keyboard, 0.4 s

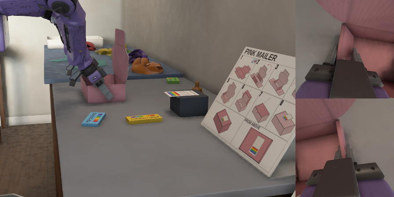R -158 372 1535, 55 82 15, 26 0 -97, 14. L -216 360 1747, 56 81 19, 27 4 -96, 46. Base. Camera 401, 0 24 97, 100 -1 0

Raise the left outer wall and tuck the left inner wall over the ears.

R> x2 L> a2 w9 i1 j1 x16
